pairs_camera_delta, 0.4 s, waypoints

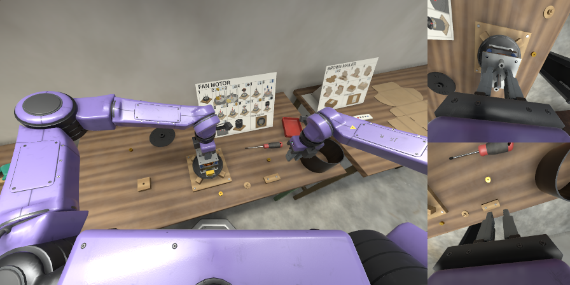R 320 58 607, 0 54 84, 99 -9 5, 22. L -29 44 616, 0 53 85, 26 82 -51, 28. Base. Head 0 57. Camera 714, 0 -54 -84

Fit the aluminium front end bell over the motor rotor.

R: position x=+0 y=+0 z=+0 | L: position x=+0 y=+4 z=+7 grip=-10 | base forward=+0 left=+0 turn_left=+0.0 | head pan=+0.0 tilt=-0.1
